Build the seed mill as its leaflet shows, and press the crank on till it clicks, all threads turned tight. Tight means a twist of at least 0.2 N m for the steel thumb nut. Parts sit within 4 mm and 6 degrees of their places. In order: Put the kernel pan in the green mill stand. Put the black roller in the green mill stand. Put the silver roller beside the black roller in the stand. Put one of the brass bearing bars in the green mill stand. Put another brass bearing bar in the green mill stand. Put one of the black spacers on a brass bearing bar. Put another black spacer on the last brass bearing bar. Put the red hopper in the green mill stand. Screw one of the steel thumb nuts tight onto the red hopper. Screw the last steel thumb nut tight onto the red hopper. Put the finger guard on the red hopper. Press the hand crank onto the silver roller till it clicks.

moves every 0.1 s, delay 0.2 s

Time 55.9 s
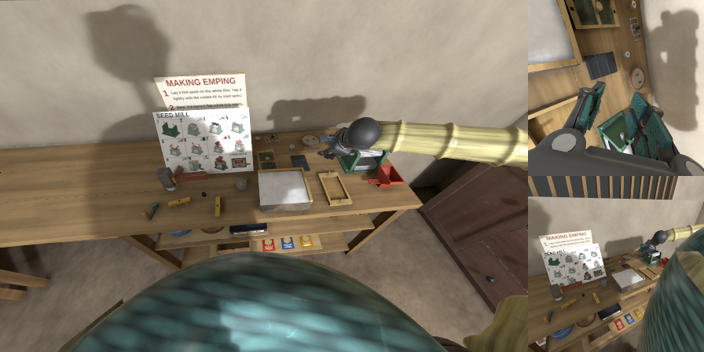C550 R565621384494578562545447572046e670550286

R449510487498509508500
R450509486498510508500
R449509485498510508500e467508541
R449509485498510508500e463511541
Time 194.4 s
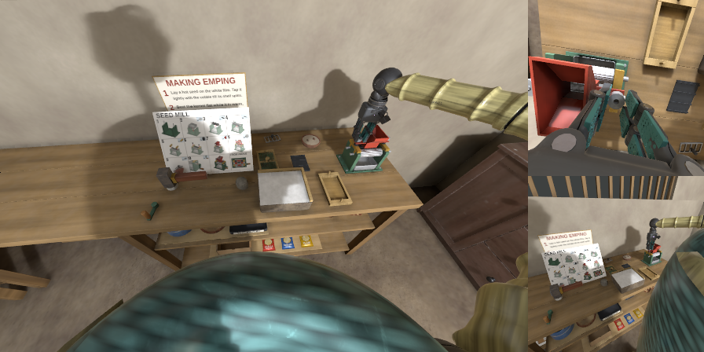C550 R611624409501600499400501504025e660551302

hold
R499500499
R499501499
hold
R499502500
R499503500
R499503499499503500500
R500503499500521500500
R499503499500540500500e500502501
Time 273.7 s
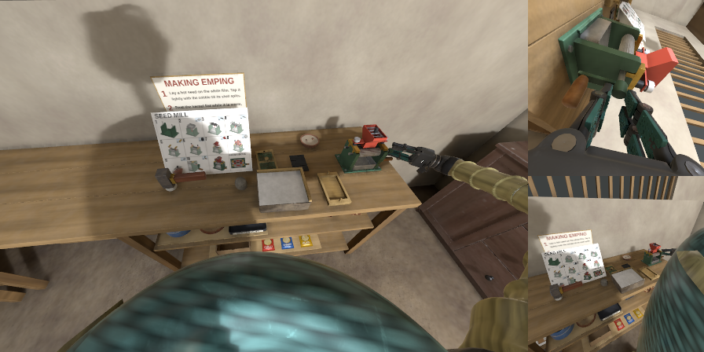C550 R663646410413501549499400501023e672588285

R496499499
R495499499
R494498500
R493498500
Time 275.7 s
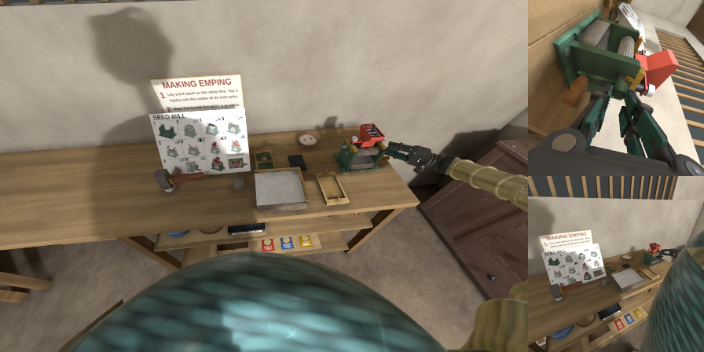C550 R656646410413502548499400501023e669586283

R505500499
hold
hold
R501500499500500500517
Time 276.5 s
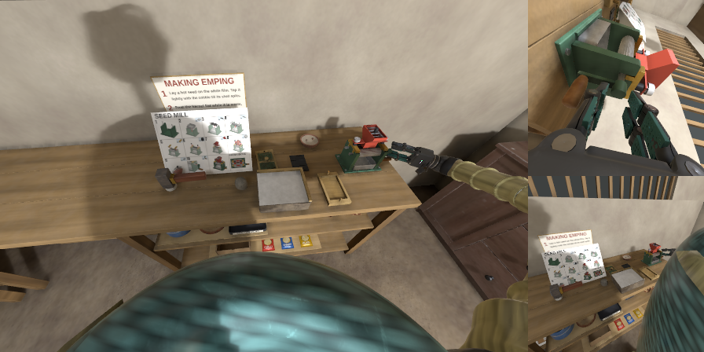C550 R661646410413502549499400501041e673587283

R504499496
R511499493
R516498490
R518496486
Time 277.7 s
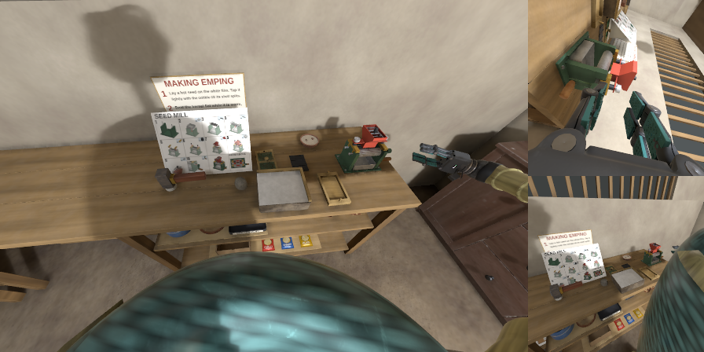C550 R675631388413502550499400502040e682579262

R499481483
R498488489
R498493494
hold
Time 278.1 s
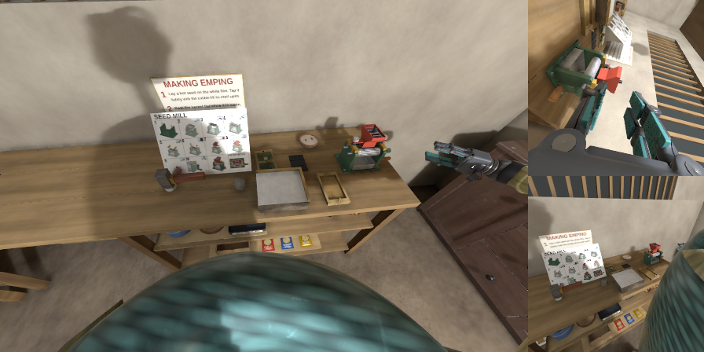C550 R674622379413501550499400502040e683575247

R496497500
R495499500
R495499500
hold
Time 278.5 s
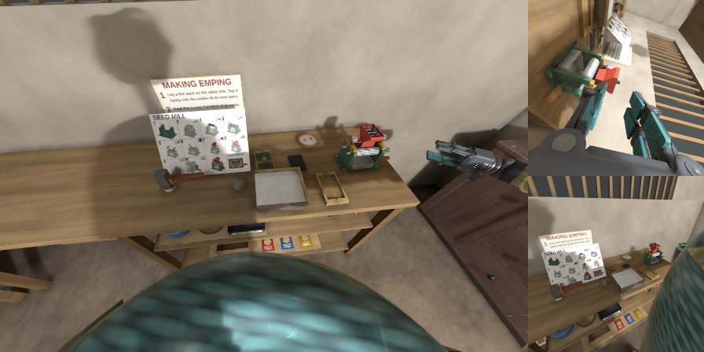C550 R672621378413501549499400502040e682574245

hold
hold
hold
hold
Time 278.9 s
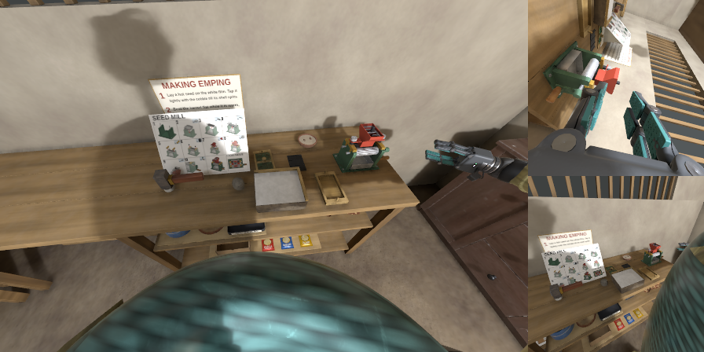C550 R671621379413501549499400502040e681574245

hold
hold
hold
hold
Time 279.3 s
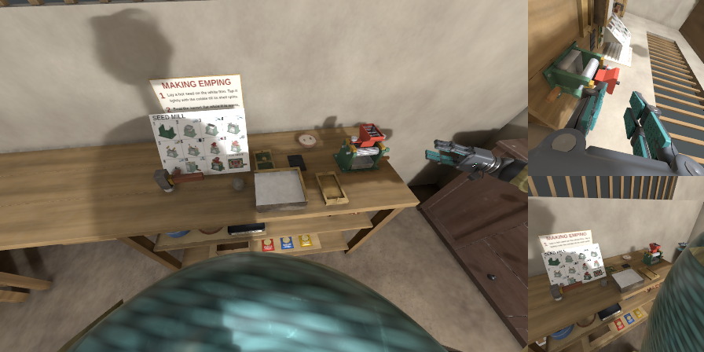C550 R671621378413501549499400502040e681574245

hold
R500501500
hold
hold
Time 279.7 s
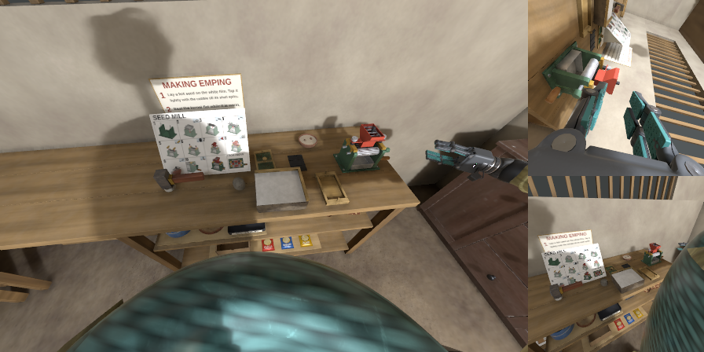C550 R672621378413502549499400502040e682574245

done
